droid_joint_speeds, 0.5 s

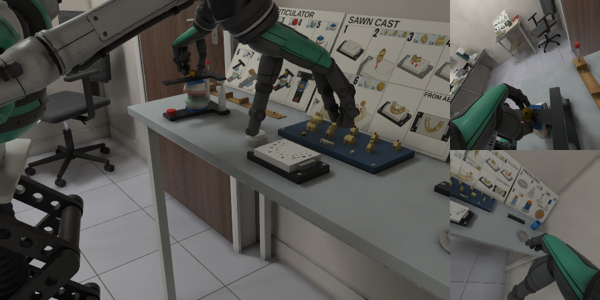R joints 83 87 -53 113 -99 75 -154, 496 -385 227, 1 0 -100, 100 0 1, 96, tips 15 -12 123, 21 106 124, 4 106 125, -13 107 122, -28 104 102. L joints -44 140 38 83 109 -104 159, 495 368 130, -1 -1 -100, 68 -73 0, 29, tips 15 -25 124, 24 -69 126, 6 -69 125, -10 -40 66, -21 -39 60. Torso joints 209. Base. Camera 276 -902 428, 21 89 -39, 97 -25 -5

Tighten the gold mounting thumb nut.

[0.00, 0.00, 0.00, 0.00, 0.00, 0.00, 0.00, 0.00, 0.000, 0.000, 0.000, 0.000, 0.000, 0.000, 0.000, 0.000, 0.000, 0.000, 0.000, 0.000, 0.000, 0.000, 0.000, 0.01, 0.00, 0.00, 0.01, -0.02, 0.01, -0.03, 0.93, -0.001, -0.004, 0.001, -0.002, 0.011, 0.001, 0.000, 0.018, 0.000, 0.000, 0.000, 0.000, 0.000, 0.000, 0.000, 0.000, 0.000, 0.000, 0.000]
